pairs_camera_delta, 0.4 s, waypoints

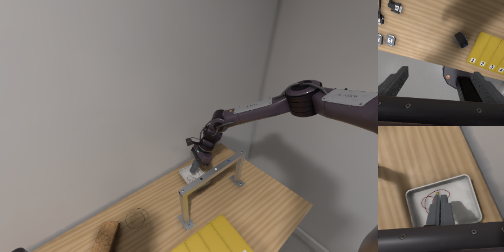R 18 207 801, -40 85 35, -34 -50 80, 0. L -204 264 209, 4 84 55, 68 -42 60, 110. Base. Camera 671, -4 -84 -55

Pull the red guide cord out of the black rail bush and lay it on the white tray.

R: position x=-14 y=+18 z=+29 rotation rx=+0.4 ry=-0.1 rz=+0.1 | L: position x=+0 y=+0 z=+0 rotation rx=+0.0 ry=+0.0 rz=-0.1 | base forward=+0 left=+0 turn_left=+0.0
